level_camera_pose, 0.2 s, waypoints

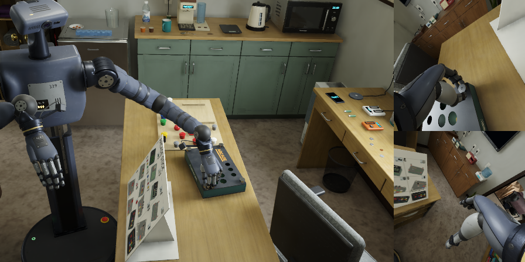R -400 778 884, 0 100 0, 63 0 -77, 96, tips 15 -12 123, 21 106 124, 4 106 125, -13 107 122, -28 104 102. L 116 1060 1184, 0 100 0, -45 0 89, 17, tips 16 -29 125, 24 -62 126, 6 -60 126, -10 -40 65, -22 -39 58. Base. Camera 1130, 4 55 83, 100 -7 0
R400694471500600500563500423096t500500500i500500500m500500500r500500500l500500500 L529765546500600500455500589017t500500500i500500500m500500500r500500500l500500500 B500500500

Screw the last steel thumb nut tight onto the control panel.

R400695471 L529765546500600500470500596001t501483494i499509497m500508496r500500497l501500498
